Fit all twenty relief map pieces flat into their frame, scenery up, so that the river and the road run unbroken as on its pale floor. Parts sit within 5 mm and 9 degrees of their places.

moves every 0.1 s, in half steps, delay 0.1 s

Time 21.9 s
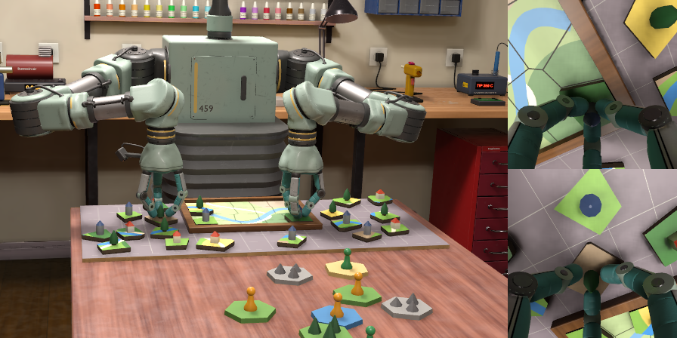C514 R453627685500600500570500572020t500483647i516509646m484509647e384578695 L528627690500600500598500520010t500513645i512493646m488493646e586580726

Rt500505500i497498500m504498500 Lt500502500i501499500m499499500
Rt500505500i496498500m504497500 Lt500503500i502499500m498499500
Rt500504500i496498500m504497500 L501498502t500503500i503498500m497498500
R499498503t500501499i499499499m502499499 Lt500508500i507496500m492496500
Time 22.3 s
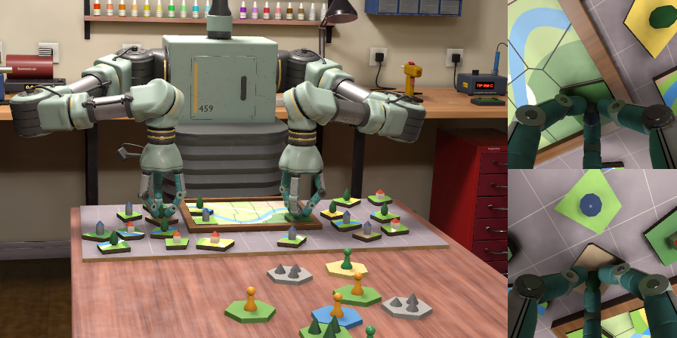C514 R453627685500600500570500572013t500486647i513507647m487507647e385578695 L528627690500600500598500520017t500516646i515492646m486492646e586580726

R499490503t500504497i494497496m506496496 L499494503t500509500i509495500m492495500
R502476503t500508495i490495494m510494493 L499486503t500508501i507496501
R509454506498498501500t500509495i489494494m511493493 L499472503m496498501
R521434515498492501500 L502458503
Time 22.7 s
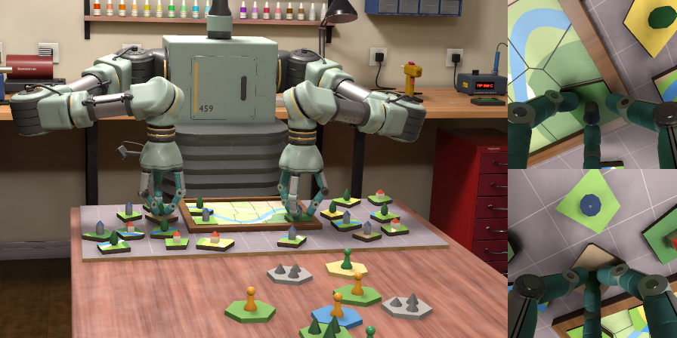C514 R454624685500600500570500572011t500487646i512507645m488507646e385576695 L528625690500600500598500520034t500525646i522488646m479487646e586579726

R543430527500482500500 L510452505500498500500
R566436541500472500500 L527454509500494500500
R588456554500464500500 L546466516500490500500
R603474563500458500500 L563480522500484500500
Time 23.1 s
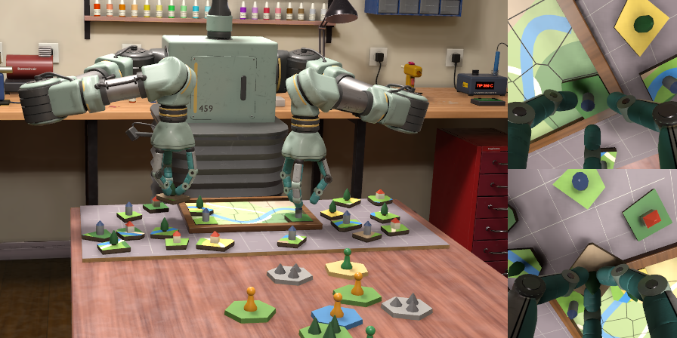C514 R465614692500600500557500582010t500487646i512507645m488507646e394569690 L532618691500600500597500524035t500525647i522487647m478487647e589574727

R612488570500452500500 L575492526500482500500
R616494574500450500500 L581496528500480500500
R618498575500450500500 L581498528500480500500
R616498574500450500500 L581498528500482500500
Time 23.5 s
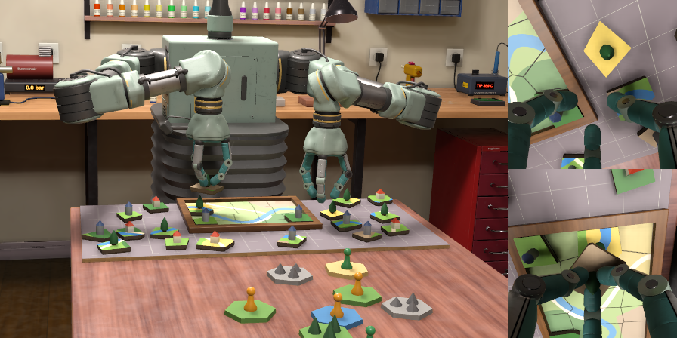C514 R485613704500600500531501595010t500487646i512507645m488507646e416568684 L546617695500600500594500535035t500525647i522487647m478487647e599574736

R616498574502450499500 L581498528500482500500
R615498572502450499500e636502507 L581498528500482500500
R614498573501452497500 L579496529500480500500
R610498571499452498500 L579498529500480500500
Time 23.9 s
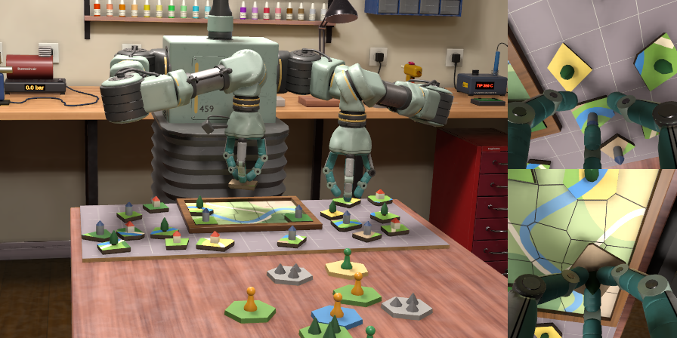C514 R502613714500600500506500600010t500487646i512507645m488507646e440567685 L558618699500600500590500543035t500525647i522487647m478487647e607574747

R598502564499458498500 L579496529500480500500
R582514553500464500500 L578500527500482500500
R559532538502474499500 L571504524500484500500
R536550524501482497500 L558510521502486499500
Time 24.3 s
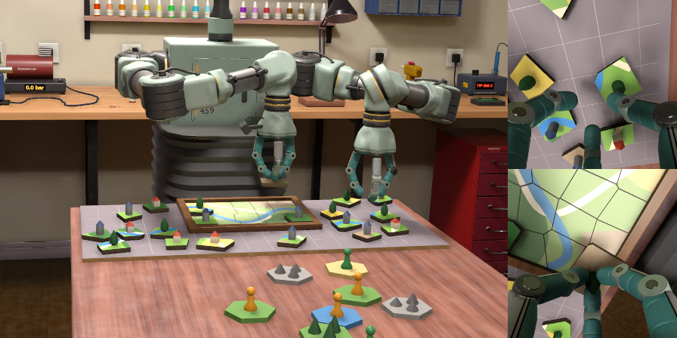C514 R518616724500600500483500599010t500487646i512507645m488507646e457566689 L573618704499600500584501554035t500525647i522487647m478487647e614574757

R518550514 L539512513502490499500
R507534507499496498500 L519508507
L507502503499498498500
L499498503
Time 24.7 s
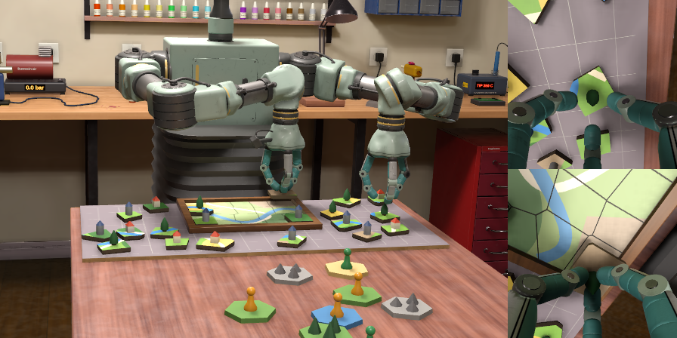C514 R520622725500600500480500598010t500487646i512507645m488507646e460571690 L577620705500600500582500557035t500525647i522487647m478487647e615574761

hold
hold
Ri491493494
hold
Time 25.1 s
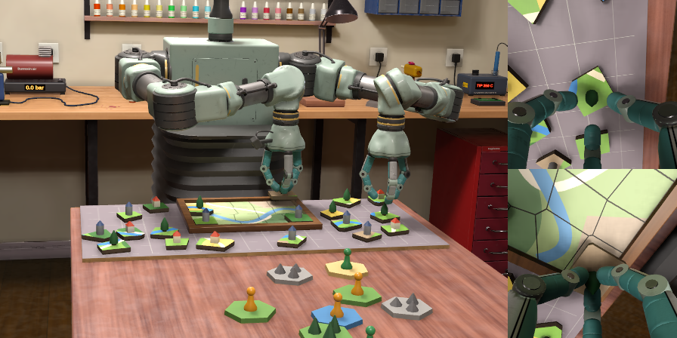C514 R520622725500600500480500598010t500487646i512506645m488507646e460571690 L577620705500600500582500557035t500525647i522487647m478487647e616574762

R496498500 L496496500
R493498500t500506497i494496497m507495496
hold
hold
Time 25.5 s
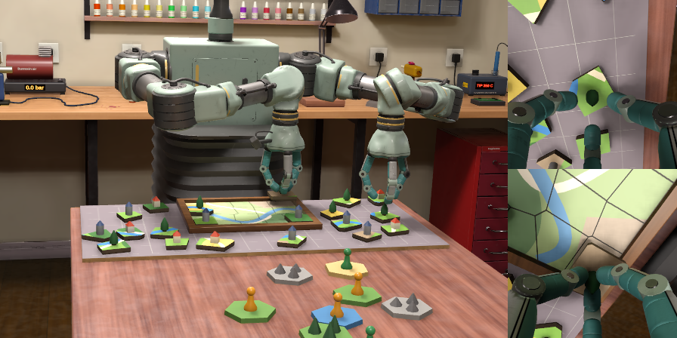C514 R519622725500600500480500598011t500486646i512506645m488507646e459571690 L577620705500600500582500557035t500525647i522487647m478487647e615574761

hold
hold
R497498499 L497512502t500499500i498501500m502501500
R498500497 L497528502t500495499i494503498m506503498
R498506497 L497536502t500497500i497501500m503502500
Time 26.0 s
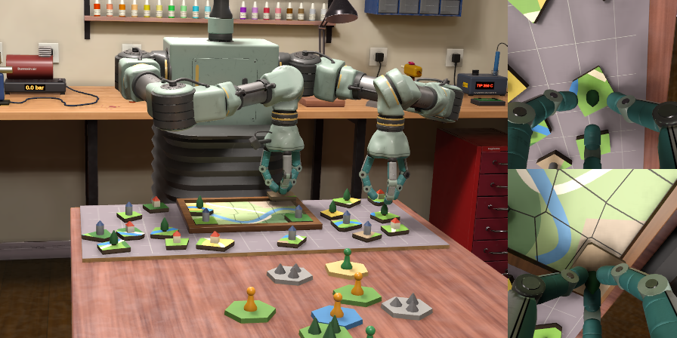C514 R519623724500600500480500598011t500486646i512506645m488507646e459571690 L576622705500600500582500557031t500524646i521488646m480488646e615575762

R497514499 L498532501t500497499i496502499m504502499
R499518503 L498522501t500494498i492504497m508505497
R500518507 L498516501500500500500t500499500i499501500m502501500
R501510506500502500500 Lt500496499i495503498m505503498
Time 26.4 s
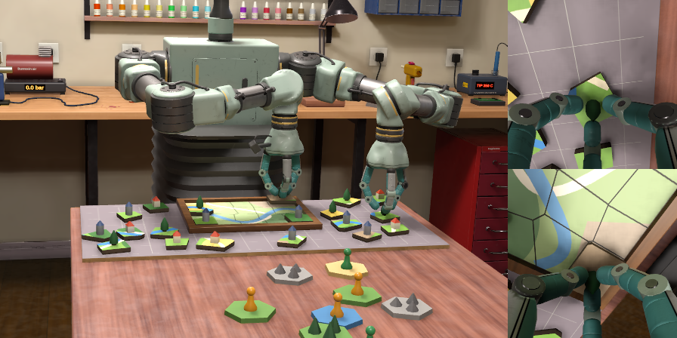C514 R519626724500600500480500598011t500486646i512506645m488507646e459573690 L576627705500600500582500557019t500519645i515491645m486492645e615578762

R500504504 Lt500502502i504498502m496498502
hold
hold
Rt500507497i492495496m507494496 Lt500501500
